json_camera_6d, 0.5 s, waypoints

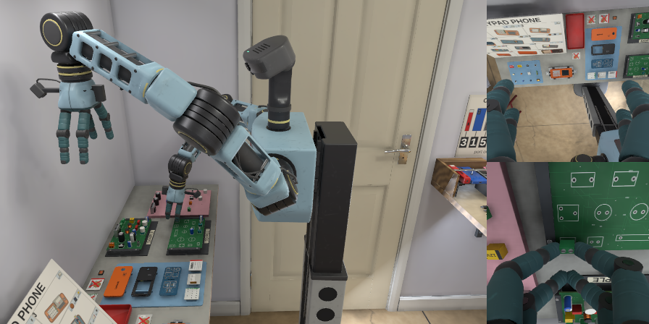R -272 210 1451, -19 90 40, 2 41 -91, 11, tips 18 -14 131, 19 13 130, -19 4 131, -19 -7 130. L -317 -36 770, 1 91 41, 5 -41 91, 112, tips 19 66 131, 19 -66 131, -19 -66 131, -19 66 131. Base. Camera 813, 0 -91 -41
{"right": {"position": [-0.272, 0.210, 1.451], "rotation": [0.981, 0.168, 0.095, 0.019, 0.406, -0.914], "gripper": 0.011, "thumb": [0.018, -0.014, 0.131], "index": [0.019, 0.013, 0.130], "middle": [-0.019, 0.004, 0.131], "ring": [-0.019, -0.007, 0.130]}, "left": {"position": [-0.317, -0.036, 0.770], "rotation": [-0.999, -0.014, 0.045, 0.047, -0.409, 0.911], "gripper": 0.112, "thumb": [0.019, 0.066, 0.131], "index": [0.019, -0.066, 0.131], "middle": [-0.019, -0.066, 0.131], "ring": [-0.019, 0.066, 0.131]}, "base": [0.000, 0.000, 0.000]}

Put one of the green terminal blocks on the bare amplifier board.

{"right": {"position": [-0.272, 0.212, 1.453], "rotation": [0.981, 0.168, 0.095, 0.019, 0.406, -0.914], "gripper": 0.000, "thumb": [0.018, -0.004, 0.127], "index": [0.018, -0.003, 0.123], "middle": [-0.019, -0.010, 0.123], "ring": [-0.019, 0.007, 0.124]}, "left": {"position": [-0.317, -0.036, 0.770], "rotation": [-0.999, -0.015, 0.045, 0.047, -0.410, 0.911], "gripper": 0.112, "thumb": [0.019, 0.066, 0.131], "index": [0.019, -0.066, 0.131], "middle": [-0.019, -0.066, 0.131], "ring": [-0.019, 0.066, 0.131]}, "base": [0.000, 0.000, 0.000]}
